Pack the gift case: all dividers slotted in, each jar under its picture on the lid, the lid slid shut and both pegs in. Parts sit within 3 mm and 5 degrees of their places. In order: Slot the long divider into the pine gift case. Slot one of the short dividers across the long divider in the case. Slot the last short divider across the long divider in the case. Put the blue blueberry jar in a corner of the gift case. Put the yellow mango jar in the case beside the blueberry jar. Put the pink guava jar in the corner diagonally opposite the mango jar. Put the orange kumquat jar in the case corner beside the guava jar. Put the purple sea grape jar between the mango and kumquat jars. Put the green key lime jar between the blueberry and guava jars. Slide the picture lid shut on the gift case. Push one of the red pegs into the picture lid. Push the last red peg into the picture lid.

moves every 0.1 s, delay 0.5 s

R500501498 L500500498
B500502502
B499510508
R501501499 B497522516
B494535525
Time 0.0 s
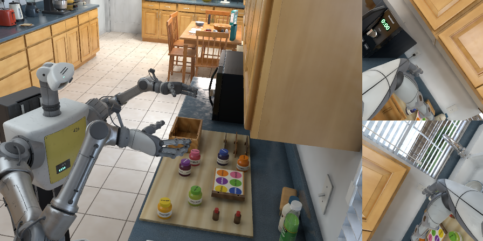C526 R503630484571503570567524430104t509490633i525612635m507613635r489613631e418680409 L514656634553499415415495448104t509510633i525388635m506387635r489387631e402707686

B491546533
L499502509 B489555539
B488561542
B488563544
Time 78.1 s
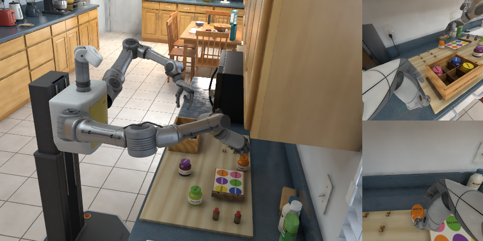C526 R578695570526582552589501455032t513517634i516583635m507547580r489543571e474648501 L515693676487591461405500532024t514477634i516421636m507453580r489457572e430639759

hold
hold
hold
hold
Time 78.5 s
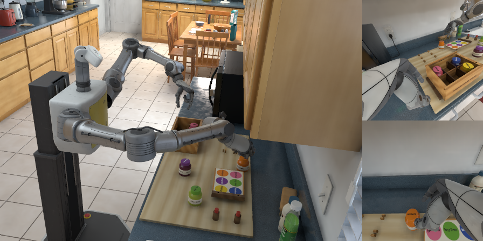C526 R581695567525581553590500457032t513517634i516583635m507547580r489543571e474652500 L515693677487591461405500532024t514477634i516421636m507453580r489457572e430639759

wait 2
R502508505500499500500
R505518511
R506522514
R506520512
R504516510
R502512507
R501506504
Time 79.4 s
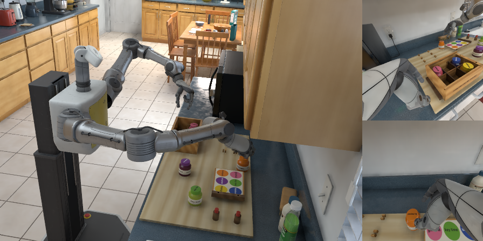C526 R581696567525581553591500458032t513517634i516583635m507547580r489543571e474652500 L515693677487591461405500532024t514477634i516421636m507453580r489457572e430639759

hold
hold
R498499500t500501500i500498500
Rt501504500i500495500
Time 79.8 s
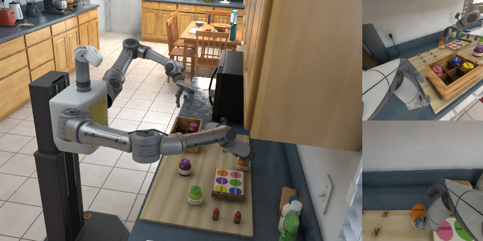C526 R584706573524581553591501458032t513517634i516583635m507547580r489543571e478657505 L515694677487591461405500532024t514477634i516421636m507453580r489457572e430639759

Ri500495500
Rt501504500i500495500
Rt501503500i500495500
Rt501503500i500495500
Rt501503501i499500500
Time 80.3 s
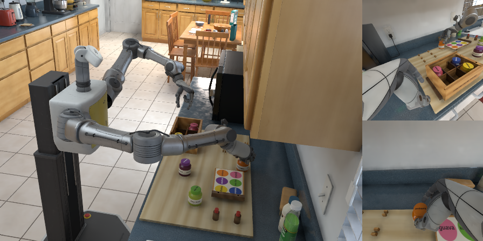C526 R585707574524581553591500458031t513518634i516583635m507547580r489543571e479658506 L515693677487591461405500532024t514477634i516421636m507453580r489457572e430639759

Rt500502500i500496499
Rt500509498i501488497m500500498r500500498
Rt501517496i503481495m500500496r500500497
R498497499t501519496i503480495r500500497
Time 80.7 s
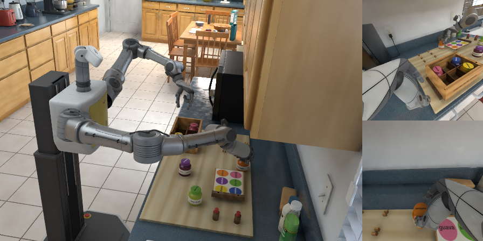C526 R585707575524581553591500458023t514522634i516577636m507547580r489543571e479658506 L515693677487591461405500532024t514477634i516421636m507453580r489457572e430639759

R498484500t501520495m500500497r500500497
R496470503t501520495i502481495m500500497r500500497
R486465513500495499500t501520495m500500497r500500497
R476469524500490500500t501520495m500500497r500501497
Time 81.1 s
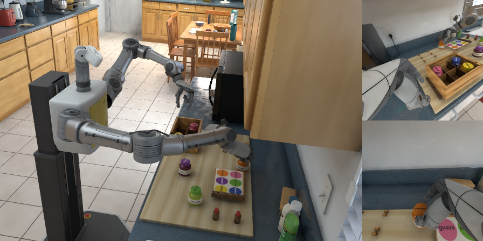C526 R585707575524581553591500458021t514524634i516575635m507547579r489543570e479658506 L515693677487591461405500532024t514477634i516421636m507453580r489457572e430639759

R469476532500487500500t501520495m500500497r500501497
R467483536500486500500t501520495m500500497r500501497
R465487538500485500500t501520495m500500497
R465487539501484500500t501520495m500501497r500501498
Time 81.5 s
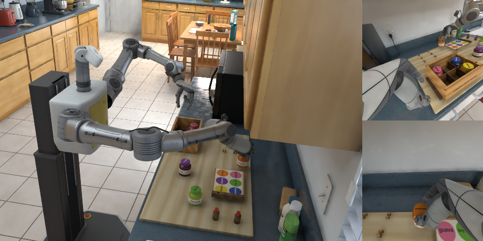C526 R584700576524581554591500459020t514524634i517574635m507548574r489543566e479655506 L515693677487591461405500532024t514477634i516421636m507453580r489457572e430639759

R465486539501484500500t501520495
R465486538501485501500t501520495r499502499
R465486538500485501500t501520495
R465486539500485500500t501520495r500501500
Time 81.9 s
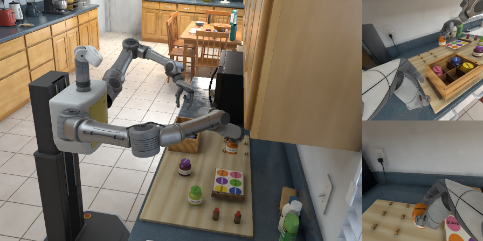C526 R570691590514581557597500476020t514524634i516574635m507548570r489545562e477650505 L515693677487591461405500532024t514477634i516421636m507453580r489457572e430639759

R465488540501485500500t501520495
R465489539501485500500t501520495
R465491539500485501500t501520495e509500516
R464492540500485501500t501520495e510500519
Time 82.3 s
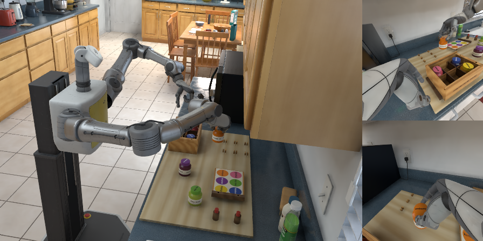C526 R555686606501581559600500498021t514524634i516574635m507549568r489546560e477649506 L515693677487591461405500532024t514477634i516421636m507453580r489457572e430639759

R464496540501485500500t501520495e511505520
R464499539501485500500t501520495e511508520
R465500538501485500500t501520495
R468500536500486500500t501520495
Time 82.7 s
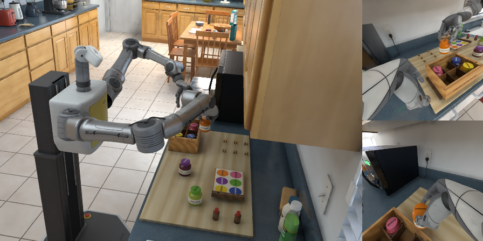C526 R540682622489581557598500520021t514524634i516574635m507549568r489547560e480649510 L515693677487591461405500532024t514477634i516421636m507453580r489457572e430639759

R475500527500490500500t501520495
R484500517501494500500t501520495
R491499507501497500500t501520495
Rt500520495
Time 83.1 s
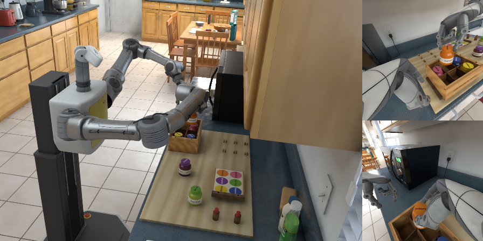C526 R524681639476581553591500541021t514524634i516574635m507549568r489547560e483649518 L515693677487591461405500532024t514477634i516421636m507453580r489457572e430639759

Rt500520495
Rt500520495
R499501499t500520495
R500514500t500520495
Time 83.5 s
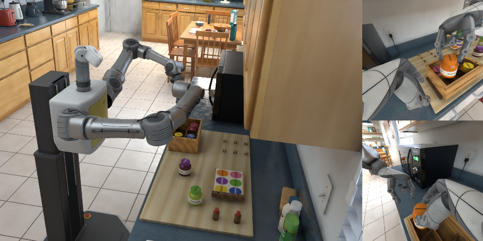C526 R515681650470581550585500552021t514524634i516574635m507549568r489547560e487651526 L515694677487591461405500532024t514477634i516421636m507453580r489457572e431639759

R501529500t500520495
R501539500t500520495
R500540499t500520495
R499533499t500520495
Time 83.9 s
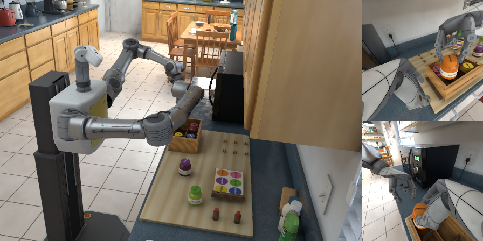C526 R514681650469581550585500553021t514524634i516574635m507549568r489547560e487651527 L515693677487591461405500532024t514477634i516421636m507453580r489457572e431639759

R498523499t500520495
R498518499500501500500t500520495
R499514499t500515497i502485497
R499508499t500505499i501495499
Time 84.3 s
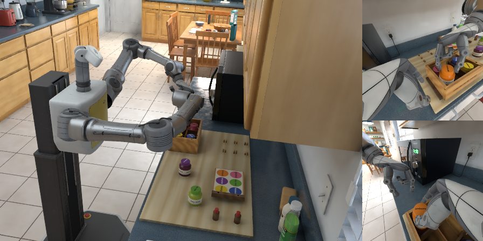C526 R515695650469581550585500553021t514524634i516574635m507549568r489547560e488657527 L515694677487591461405500532024t514477634i516421636m507453580r489457572e431639759

Rt500499500i500500499
Ri500501500
Rt500499500
Ri500501500
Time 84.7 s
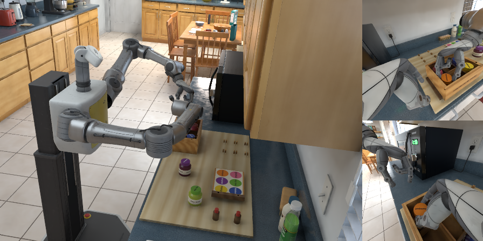C526 R515705650469581550585500552021t514524634i516574635m507549568r489547560e488664527 L515693677487591461405500532024t514477634i516421636m507453580r489457572e430639759

Rt500498500i500502500
hold
hold
Rt500501500i500501500m500499505r500498505
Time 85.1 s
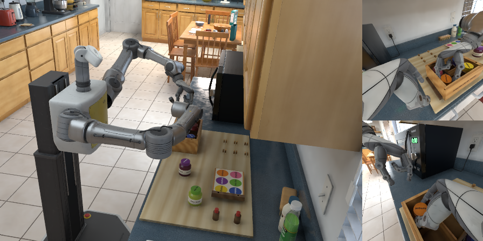C526 R515706650469581550585500552024t514522634i516576635m507549568r489547560e488665527 L515693677487591461405500532024t514477634i516421636m507453580r489457572e431639759

Ri500501500m500499506r500497507
Ri500501500m500500506r500497507
Rm500500507r500499505
R499497498r500500504
R502485493m500499504
R505472487t500499500i500502500e497488493
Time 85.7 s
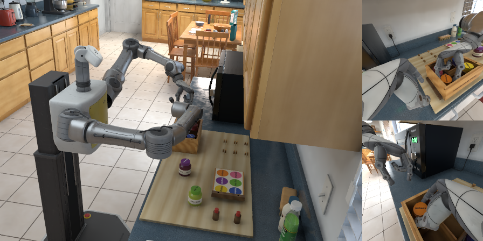C526 R515707650469581550585500552026t514521634i516579636m507548571r489545563e488665527 L515693677487591461405500532024t514477634i516421636m507453580r489457572e431639759

R503464481500501500500t499496500i500504500e494481487
R499463475500503500500
R497476463499506500500
R497491452499508500500
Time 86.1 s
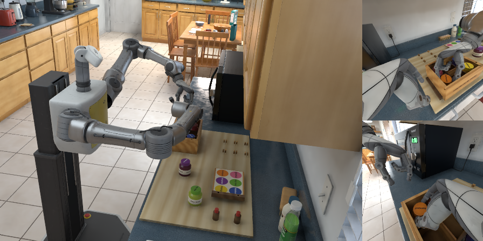C526 R515706650469581550585500552025t514522634i516579636m507547579r489544570e488665526 L515694677487591461405500532024t514477634i516421636m507453580r489457572e431639759

R497501445499509500500
R497502444499509500500
R497503445499509500500
R496502446499509500500e469496462 L499499500
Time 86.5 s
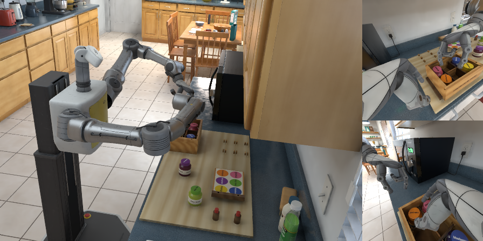C526 R517692641471581551587500549030t513518634i516583636m507547580r489544571e486658520 L515693677487591461405500532024t514477634i516421636m507453580r489457572e431639759

R496502445499509500500e466496463
R496502445499509500500e465498466
R497502445499509500500e463500467
R497502445499509500500e462499470
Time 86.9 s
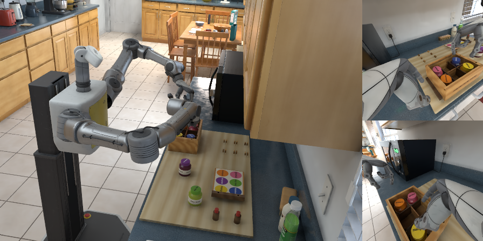C526 R517692618479582554593500537031t513518634i516583636m507547580r489544571e476654502 L515693676487591461405500532024t514477634i516421636m507453580r489457572e431639759

R497502446498509500500
R497502446498509501500
R497502446499509501500
R496503448499509500500
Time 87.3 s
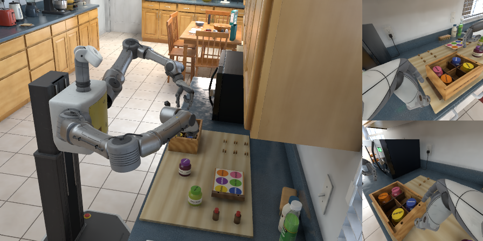C526 R517693595487582555597500524031t513518634i516583636m507547580r489544571e462653485 L515693677487591461405500532024t514477634i516421636m507453580r489457572e431639759

R497502456499508500500
R497500467499506500500
R499500479499504500500
R499500488
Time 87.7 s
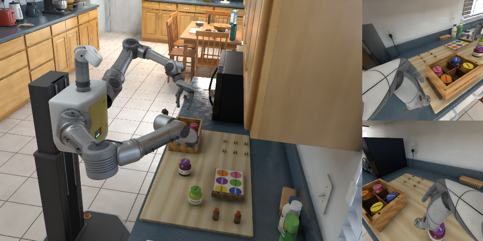C526 R517694572494583555599500510031t513518634i516583636m507547580r489544571e445652473 L515693677487591461405500532024t514477634i516421636m507453580r489457572e431639759

R499500494500501500500
hold
hold
hold
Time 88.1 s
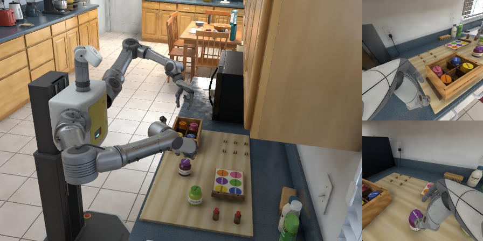C526 R517695555500584555600500499031t513518634i516583636m507547580r489544571e431652466 L515693676487591461405500532024t514477634i516421636m507453580r489457572e431639759

hold
hold
R499500501
hold
R499499500
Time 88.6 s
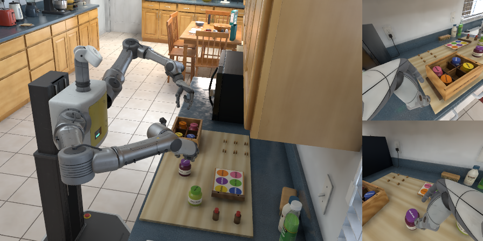C526 R517695553501584555600500498031t513518634i516583636m507547580r489544571e429652465 L515693676487591461405500532024t514477634i516421636m507453580r489457572e431639759

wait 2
R500509506
R500519512e513505504
R501523514e514505504
R500520513
R499517511
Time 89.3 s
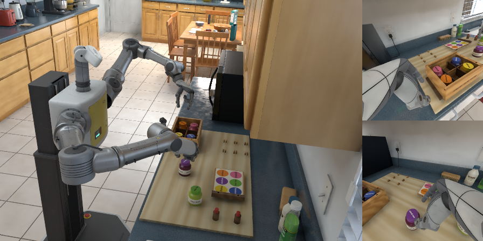C526 R517695553501584555600500498031t513518634i516583636m507547580r489544571e429652465 L515693676487591461405500532024t514477634i516421636m507453580r489457572e431639759

R499514509
R499508505
hold
hold
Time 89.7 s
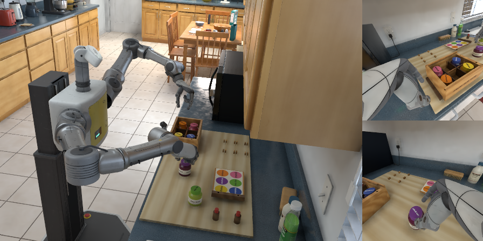C526 R518702558501584555600500498031t513518634i516583636m507547580r489544571e433653466 L515693676487591461405500532024t514477634i516421636m507453580r489457572e431639759

Rt500503500i500498500
Rt501506500i500495500
Ri500495500
Rt501504500i500494500
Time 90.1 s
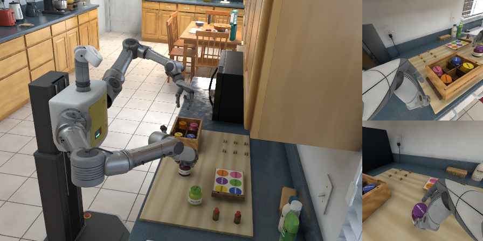C526 R518708561501584555600500498031t513518634i516583636m507547580r489544571e436656468 L515693676487591461405500532024t514477634i516421636m507453580r489457572e431639759

Rt500499500i500494500
Rt500498500i500494500
Rt500504499i500496499
Rt501512498i501489497m500500498r500500498
Rt502520496i503483495m500500496r500500497
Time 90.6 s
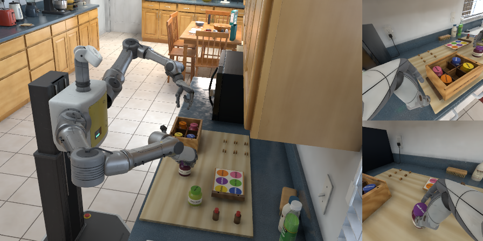C526 R518708561501584555600500498024t514522634i516579636m507547580r489544571e436656468 L515693676487591461405500532024t514477634i516421636m507453580r489457572e431639759

Rt502520496i503481495r500500497
R499496500t502521495i503480494m500500497r500500497
R499483501t501520495m500500497r500500497
R499468505500499499500t501520495m500500497r500500497
R498462520500494500500t501520495m500500497r500501497
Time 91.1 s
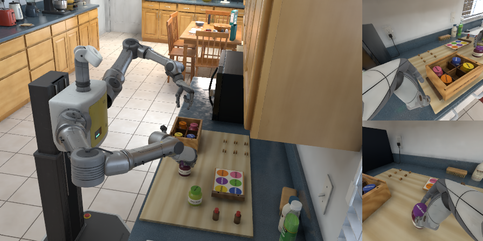C526 R518708561501584555600500498022t514522634i516574635m507547579r489544570e436656468 L515693676487591461405500532024t514477634i516421636m507453580r489457572e431639759

R498463537500489500500t501520495m500500497r500501497
R498470548500487500500t501520495m500500497r500501497e535493520
R498475552500486500500t501520495m500501497e538494523
R497478553500485500500t501520495r500501498e539496526
